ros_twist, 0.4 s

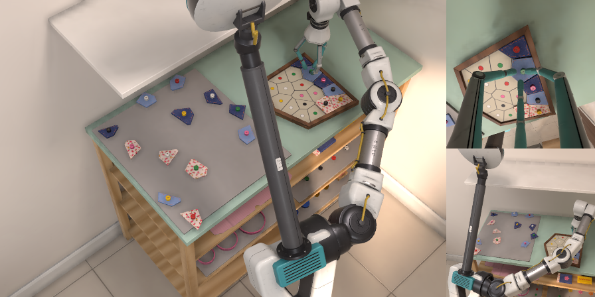R 785 -460 49, 0 0 -100, -69 -73 0, 23, tips 0 -17 199, 16 9 200, -16 9 200. Base. Camera -278 423 1445, 52 -26 -81, -45 -89 0

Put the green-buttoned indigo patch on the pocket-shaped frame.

twist: {linear: {x: -0.025, y: 0.217, z: 0.016}, angular: {x: 0.00, y: 0.00, z: 0.00}}
gripper: {position: 0.024}
thumb: {thumb_x: 0.000, thumb_y: -0.004, thumb_z: 0.000}
index: {index_x: 0.000, index_y: 0.000, index_z: 0.000}
middle: {middle_x: 0.002, middle_y: -0.001, middle_z: -0.002}
cmd_vel: {linear: {x: 0.000, y: 0.000}, angular: {z: 0.000}}
